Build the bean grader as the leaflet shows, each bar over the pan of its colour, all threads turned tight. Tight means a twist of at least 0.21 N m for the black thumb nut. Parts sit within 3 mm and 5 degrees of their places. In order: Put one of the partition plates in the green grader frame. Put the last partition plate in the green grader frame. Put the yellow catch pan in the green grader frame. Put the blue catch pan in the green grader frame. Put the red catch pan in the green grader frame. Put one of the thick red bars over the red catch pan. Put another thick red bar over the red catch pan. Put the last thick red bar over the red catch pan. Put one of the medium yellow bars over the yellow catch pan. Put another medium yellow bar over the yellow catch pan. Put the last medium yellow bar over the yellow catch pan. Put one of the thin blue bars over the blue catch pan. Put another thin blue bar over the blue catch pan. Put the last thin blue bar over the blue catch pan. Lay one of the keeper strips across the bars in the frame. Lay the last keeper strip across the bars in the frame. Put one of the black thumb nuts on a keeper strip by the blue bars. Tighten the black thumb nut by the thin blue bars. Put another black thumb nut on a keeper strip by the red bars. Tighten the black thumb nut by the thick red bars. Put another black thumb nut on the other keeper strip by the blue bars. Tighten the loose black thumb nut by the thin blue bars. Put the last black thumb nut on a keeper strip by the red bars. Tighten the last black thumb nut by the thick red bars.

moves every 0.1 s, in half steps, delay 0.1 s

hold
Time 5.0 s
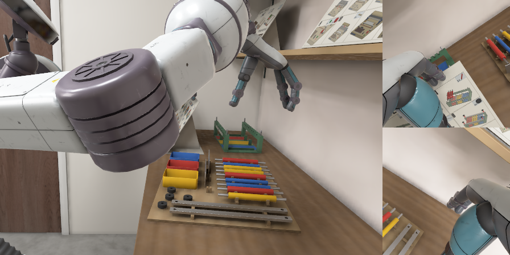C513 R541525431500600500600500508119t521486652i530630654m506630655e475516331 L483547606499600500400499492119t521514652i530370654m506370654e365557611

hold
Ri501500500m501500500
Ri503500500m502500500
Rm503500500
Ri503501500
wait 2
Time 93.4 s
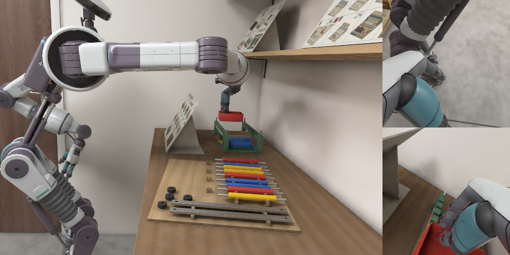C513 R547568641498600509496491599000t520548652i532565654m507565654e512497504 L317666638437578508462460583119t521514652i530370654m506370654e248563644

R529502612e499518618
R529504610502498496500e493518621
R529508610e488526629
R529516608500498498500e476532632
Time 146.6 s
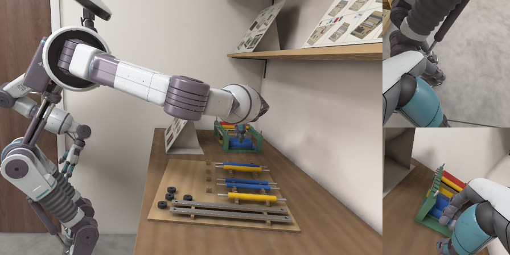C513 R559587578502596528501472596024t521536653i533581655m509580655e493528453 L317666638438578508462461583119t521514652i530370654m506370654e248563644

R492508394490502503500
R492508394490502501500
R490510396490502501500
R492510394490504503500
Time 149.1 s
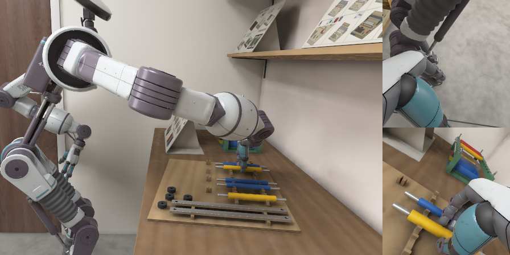C513 R555605529501599512505488599020t521537653i533579655m509578654e474523429 L317666638438578508462461583119t521514652i530370654m506370654e248563644

Rt500501500i500499500m499500500
Rt501508498i500497499m500497499
Rt501516495i499494498m500494497
Rt502521493i499491497m500491496
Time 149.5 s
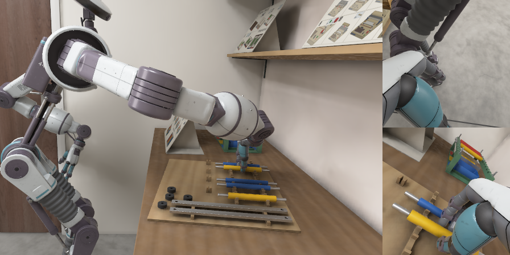C513 R555605529501599512505488599016t521540653i534576655m509576655e473523429 L317666638438578508462461583119t521514652i530370654m506370654e248563644

R500496500t502519494
R500478502t502519494i498490497m499490496
R500454506i498490497
R501432516504498500500e502478498
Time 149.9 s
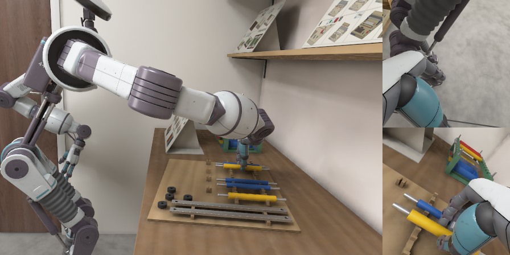C513 R555602529501599512506488599014t522541653i533576655m509575654e473522428 L317666638438578508462460583119t521514652i530370654m506370654e248563644

R504418532506498500500
R508422558508498500500
R509436582510496499500
R510456596510496499500
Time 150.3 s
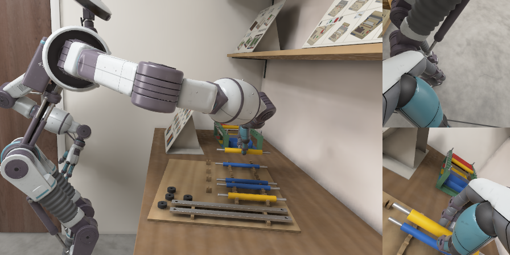C513 R555585540502598518503482598014t522540653i533575655m509575654e477519431 L317666638438578508462460583119t521514652i530370654m506370654e248563644

R512468601510496499500e545506547
R510476604510496499500
R510476606510498499500
R510478606510498499500
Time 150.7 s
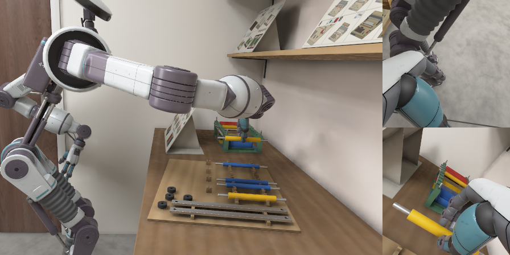C513 R558580559501597524501476597014t522540653i533575655m509575654e484520439 L317666638438578508462460583119t521514652i530370654m506370654e248563644

R510482606510498499500
R510486606512496499500e542514566
R511488608512496499500e540512568
R511488608510498499500e538514572
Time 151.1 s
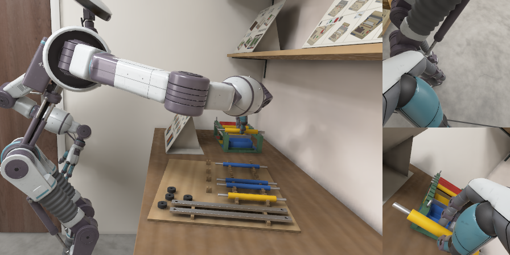C513 R561575585500595532499468595014t522540653i533575655m509575654e495524456 L317666638438578508462460583119t521514652i530370654m506370654e248563644

R509494608510498499500e537520574
R511496608510498499500e533522576
R510502606510498499500e531524580
R511504608512498499500e527524582
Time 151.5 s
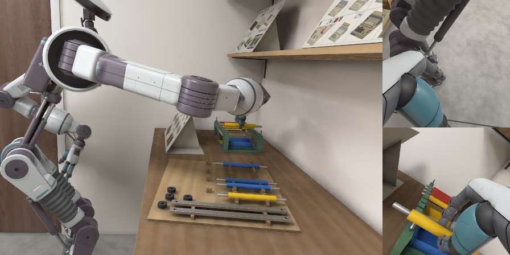C513 R562575605499593537497463593014t522540653i533575655m509575654e501528468 L317666638438578508462460583119t521514652i530370654m506370654e248563644

R511510608512496499500e523528587
R511514608510496499500e520530591
R510514606510498499500e516530593
R512514605510498499500e512530595
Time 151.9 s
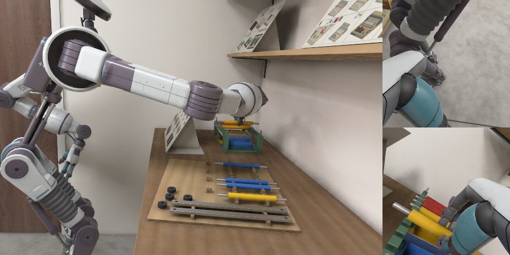C513 R565577628497590544495456590014t522540653i533575655m509575654e507533487 L317666638438578508462460583119t521514652i530370654m506370654e248563644

R512516601510498499500e506532596
R507532582508498500500e501536582
R505538556506500498500e496532558
R504530526504500498500e496522528
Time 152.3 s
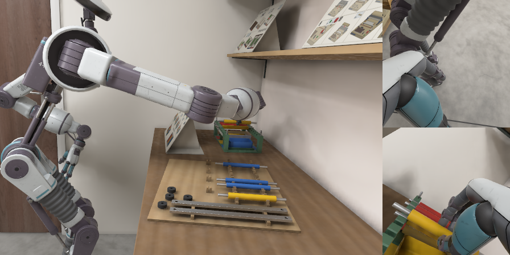C513 R567583648496587549493451587014t522540653i533575655m509575654e508541510 L317666638437578508462461583119t521514652i530370654m506370654e248563644

hold
R500500498
hold
hold
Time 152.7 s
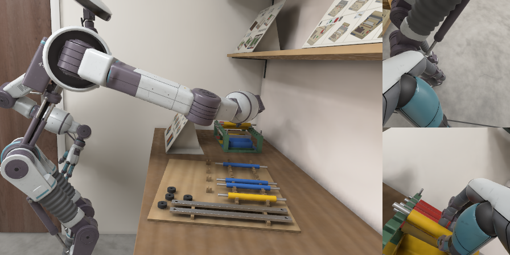C513 R567584649496586550493450586014t522540653i533575655m509575654e508542511 L317666638438578508462460583119t521514652i530370654m506370654e248563644

hold
R500512500
R500524500500500498500
R498528500
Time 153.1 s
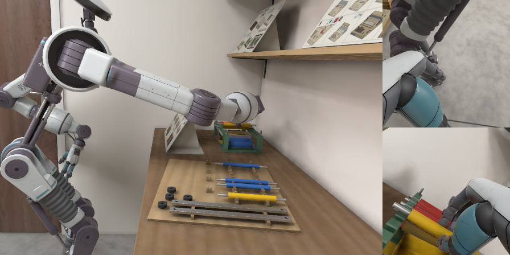C513 R567586649497586550493450586014t522540653i533575655m509575654e508543511 L317666638438578508462461583119t521514652i530370654m506370654e248563644

R500520500
R500516500
R500514500
hold
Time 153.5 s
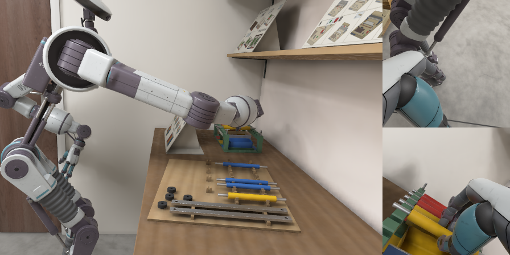C513 R567590649497586550493450586014t521540653i533575655m509575654e507546512 L317666638438578508462461583119t521514652i530370654m506370654e248563644

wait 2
R500500500
Rt501515496i499493498m499493497
Rt500505499i500498499m500498499
Rt500499500i500501500m500501500
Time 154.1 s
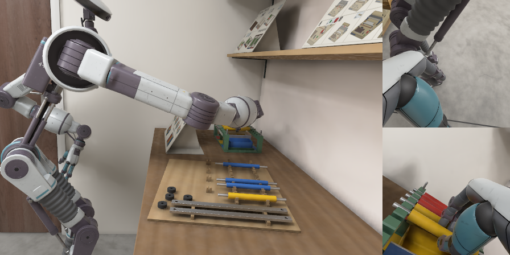C513 R567591649497586550493450586014t521540653i533575655m509575654e507546512 L317666638438578508462461583119t521514652i530370654m506370654e248563644

hold
Ri500501500m500501500
Rt500500499i500501500m500501500
Rt500498500i500503500m500503500
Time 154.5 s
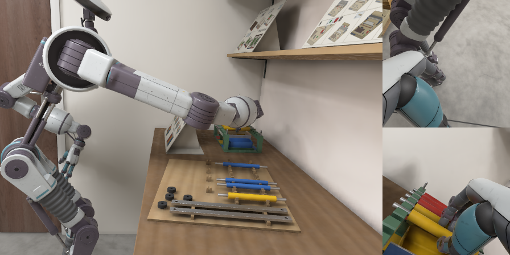C513 R567591649497586550493450586018t521538653i533577655m509577654e507546512 L317666638438578508462461583119t521514652i530370654m506370654e248563644

Rt500496500i500504500m500504500
Rt500496500
Rt500498500
Ri500502500
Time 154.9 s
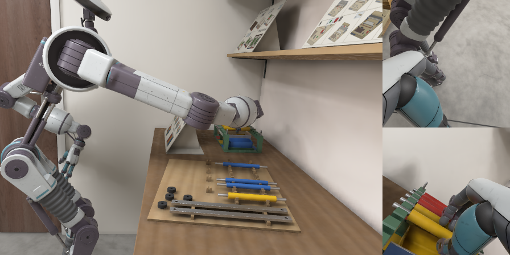C513 R567591649497586550493450586025t521534653i533579654m509581654e507546512 L317666638438578508462461583119t521514652i530370654m506370654e248563644

Ri500502500
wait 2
R499474490t500501500m500499500
R501450476t501505499i500499500m500498499e508470467
R499448444498502500500t501508499i500497500m500496499e506462436
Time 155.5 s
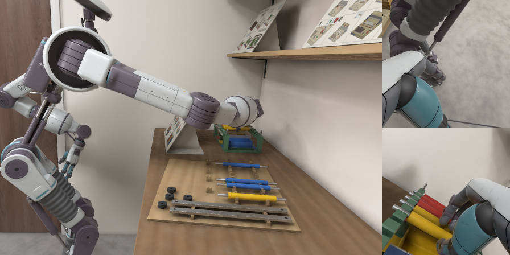C513 R567587648497586550493450586025t521535653i533581654m509580654e507546511 L317666638438578508462461583119t521514652i530370654m506370654e248563644

R491470414494502500500e499470412
R491488392494502500500t500498501i500501501m500501501e490480398
R491500386494502500500t499495501i500502500m500503501e484484399
R491508386492502500500e478488403
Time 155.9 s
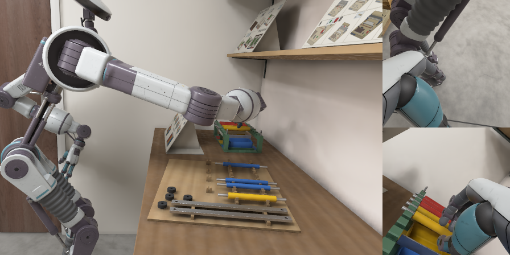C513 R565582627499588547494453588021t522538653i533580655m509579654e506538489 L317666638438578508462461583119t521514652i530370654m506370654e248563644

R489508388492500500500e476486407
R489506388494500502500t500499500e472484410
R489506386492502502500
R491504386492502500500
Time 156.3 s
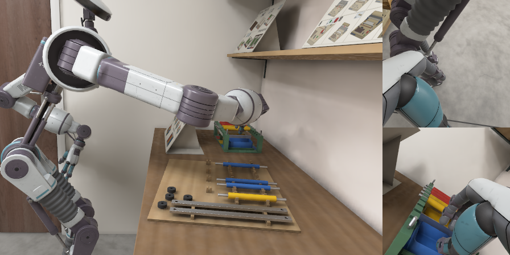C513 R563583606500590543495457590024t521536653i533581654m509580655e502536474 L317666638438578508461461583119t521514652i530370654m506370654e248563644

R491508386492502500500
R491508386492502502500e463482424
R491506388492502502500e461476426
R489506388492500500500e460478430
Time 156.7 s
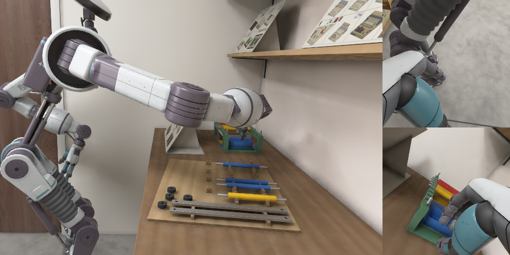C513 R561584582501593538497462593024t521536653i533581654m509580655e494533456 L317666638438578508461461583119t521514652i530370654m506370654e248563644

R489508386492502500500e456480431
R491508386492502500500e456476435
R491506386492502502500e456476441
R491506388494502502500e457474445
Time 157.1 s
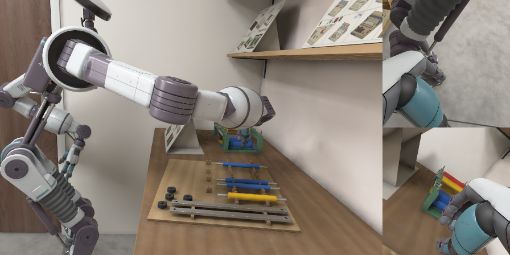C513 R559586558502595533499467595024t521536653i533581654m509580655e484528441 L317666638438578508461461583119t521514652i530370654m506370654e248563644

R491506388492502500500e455476447
R491508388492502500500e453478449
R491506388492502500500e453478453
R491506388492502502500e457476459
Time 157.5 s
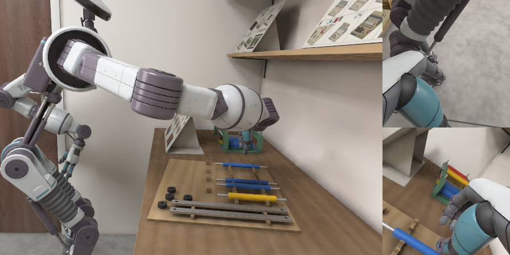C513 R557587535502596528500472596024t521536653i533581654m509580655e474523430 L317666638438578508462461583119t521514652i530370654m506370654e248563644

R489506388492502502500
R491506388492502500500
R491506388492502500500
R489508388492502502500
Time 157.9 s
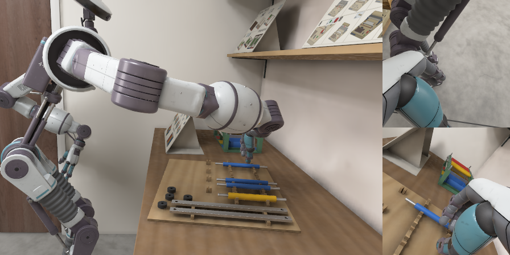C513 R555588511502597523502477597024t521536653i533581654m509580655e465518421 L317666638438578508462461583119t521514652i530370654m506370654e248563644

R491508388492502502500
R491508386492502500500
R491506388492502500500
R491506388492502500500
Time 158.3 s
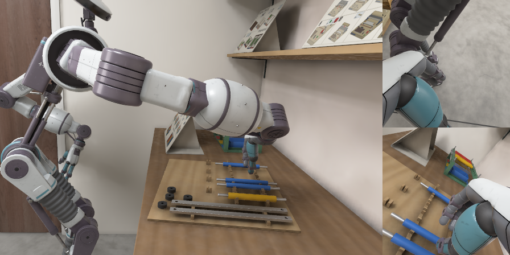C513 R553590487502598518504482598024t521536653i533581654m509580655e456513415 L317666638438578508462461583119t521514652i530370654m506370654e248563644

R489510392492502502500
R493522412492502502500
R496534438494502500500
R498528472
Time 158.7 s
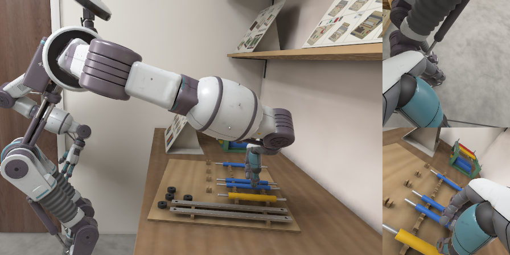C513 R551593467502599513505487599024t521536653i533581654m509580655e451509411 L317666638438578508462461583119t521514652i530370654m506370654e248563644

hold
hold
R500498500
hold
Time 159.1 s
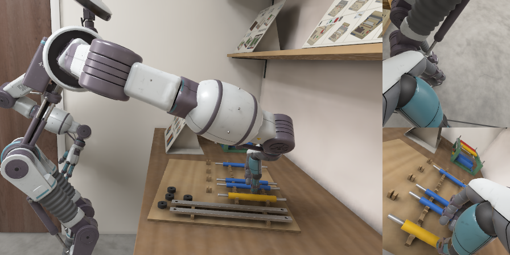C513 R551595465502599512505488599024t521536653i533581654m509580655e450509411 L317666638438578508462461583119t521514652i530370654m506370654e248563644

hold
R500514500
R500526500
R500534500
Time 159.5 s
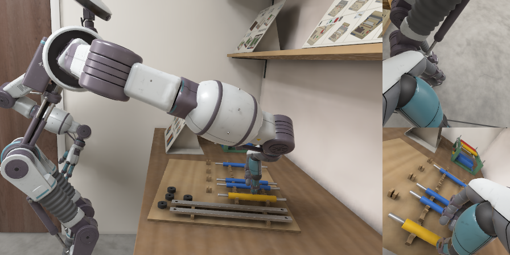C513 R551597464502599512505488599024t521536653i533581654m509580655e451510411 L317666638438578508462461583119t521514652i530370654m506370654e248563644

R502530500
R502528500
R500524500
hold
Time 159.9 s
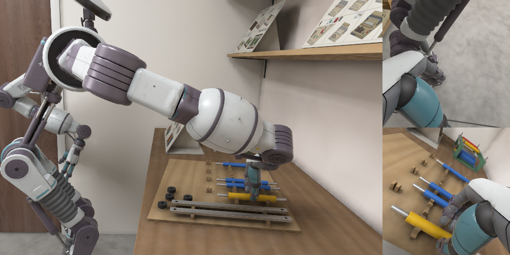C513 R551604464502599512505488599024t521536653i533581654m509580655e453512412 L317666638438578508462461583119t521514652i530370654m506370654e248563644

R500504500
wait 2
Rt500502500m500498500
Rt500505500i500496500m500495500
Rm500495500
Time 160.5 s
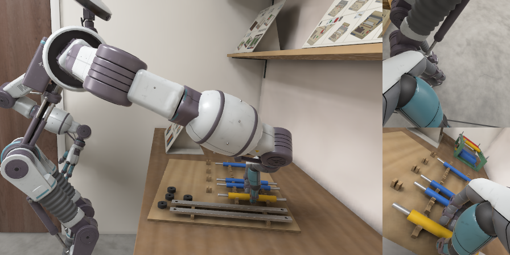C513 R551605464502599512505488599024t521536653i533581654m509580655e453512412 L317666638438578508462461583119t521514652i530370654m506370654e248563644

Rt500504500m500495500
Rt500499500i500496501m500500499
Ri500496500m500500499
Rt500502499i501500500m500498499
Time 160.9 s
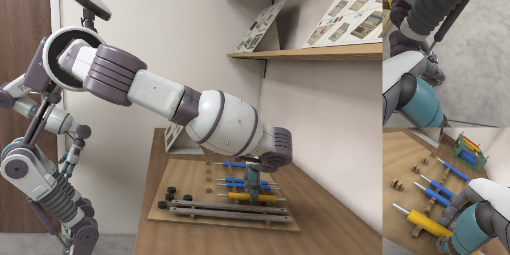C513 R551604464502599512505488599018t521538654i533577655m509577655e453512412 L317666638438578508462461583119t521514652i530370654m506370654e248563644

Rt501511497i500498498m500494498
Rt502518495i499495497m499491497
Rt502522493i498491497m499490496
R500496500t502520494
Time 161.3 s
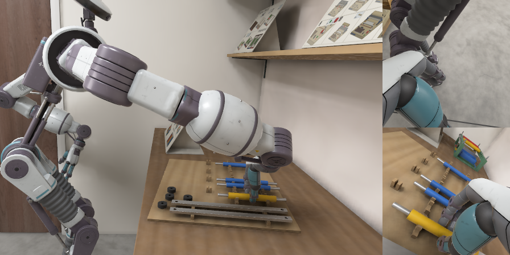C513 R551605464502599512505488599015t522540653i534576654m509576654e453512412 L317666638438578508462461583119t521514652i530370654m506370654e248563644

R500476504m499489496
R501454512
R502444540502498500500
R504448568504498502500
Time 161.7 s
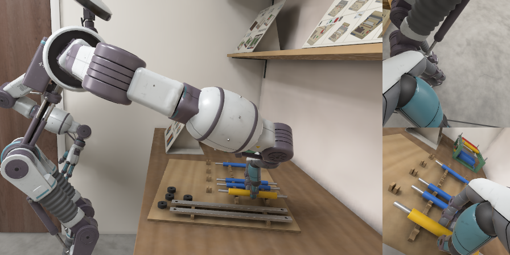C513 R551598466502599512505488599015t522541653i533576654m509575654e452510412 L317666638438578508462460583119t521514652i530370654m506370654e248563644

R510460596506498502500
R512472605508498500500
R511478612508496500500
R509480610508498500500e535514522
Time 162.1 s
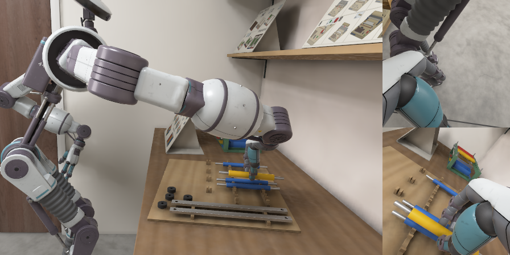C513 R553591483501599516504484599015t522541653i533576654m509575654e455512414 L317666638438578508462460583119t521514652i530370654m506370654e248563644

R509478612508498500500e538514526
R511478614508498500500e538518528
R509482616508498500500e542520531
R511482612508498500500
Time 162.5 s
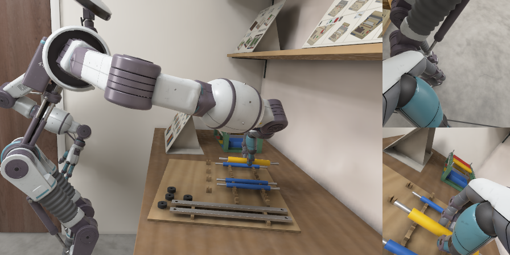C513 R555587507501598521502479598015t522541653i533576654m509575654e462516419 L317666638438578508462460583119t521514652i530370654m506370654e248563644

R511478610508498500500
R511480610508498500500
R511480612510498497500
R509482612510498497500e547518547
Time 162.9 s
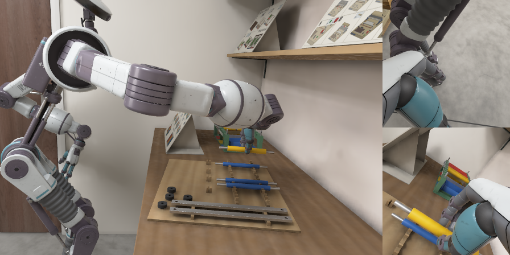C513 R557583533500596527501473596015t522541653i533576654m509575654e474522429 L317666638438578508462460583119t521514652i530370654m506370654e248563644

R509484612508498500500e547516551
R511482612508498500500t500519494e549514555
R511486612508498500500
R511484612508498500500
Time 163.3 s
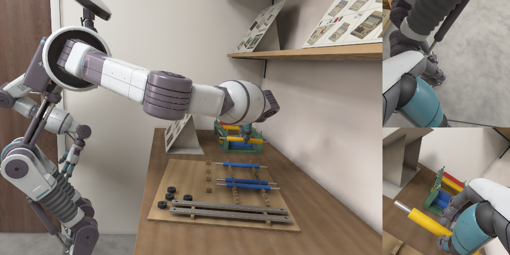C513 R559580554500595532499468595015t522541653i533576654m509575654e482525438 L317666638438578508462460583119t521514652i530370654m506370654e248563644

R509484612508498500500
R509486612508498500500e544516569
R511488614508498498500e542512572
R511488614508498498500e543516578
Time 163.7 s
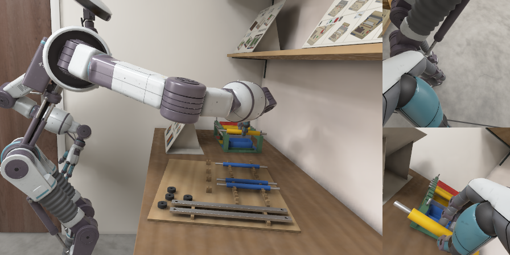C513 R561577577499593536497464593015t521540653i533576654m509575654e492529452 L317666638438578508462460583119t521514652i530370654m506370654e248563644

R509490612508498500500e539516578
R511490612508498500500e537514582
R511490612508498500500e533514584
R509494614508498500500e531516588
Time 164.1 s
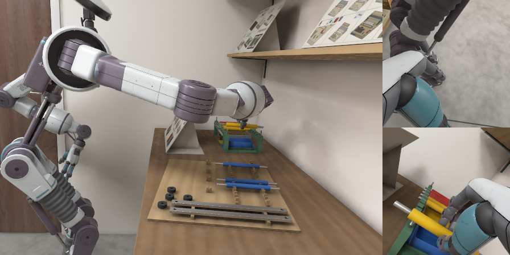C513 R564574604498591542495458591014t521540653i533576654m509575654e502533473 L317666638438578508462460583119t521514652i530370654m506370654e248563644

R511490614508500500500e528512590
R511494612508500500500e524514593
R509508608508498498500e518522595
R508532598508498498500e510532592
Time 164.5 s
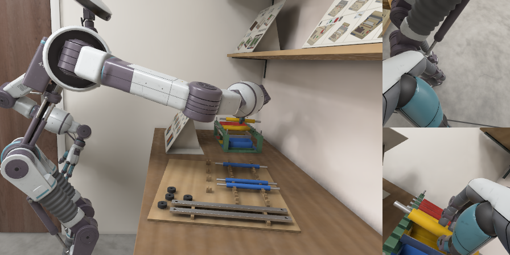C513 R566572625497589546495454588014t521540653i533576654m509575654e507534488 L317666638438578508462460583119t521514652i530370654m506370654e248563644

R506552570e500538568
R504560536504500500500e492542541
R503544510504500500500e493530516
R502516500
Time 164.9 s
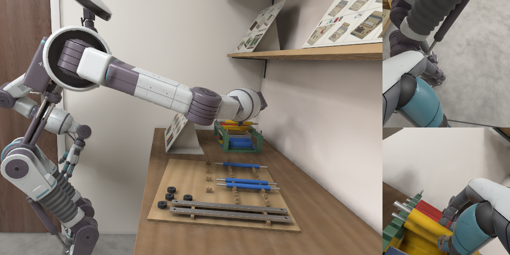C513 R567583641496587550493450586014t521540653i533576654m509575654e507543504 L317666638438578508462461583119t521514652i530370654m506370654e248563644

hold
hold
R498512500500498496500
R498526500
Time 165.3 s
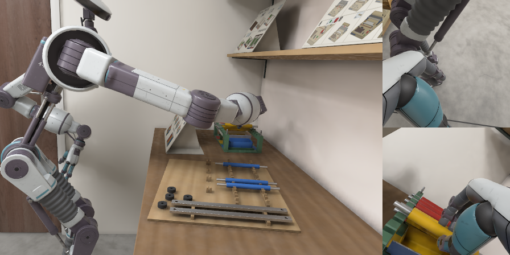C513 R568584641497586551493449586014t521540653i533576654m509575654e507543504 L317666638438578508462461583119t521514652i530370654m506370654e248563644

R498530500500498496500
R500522500
R500516500
R498514500
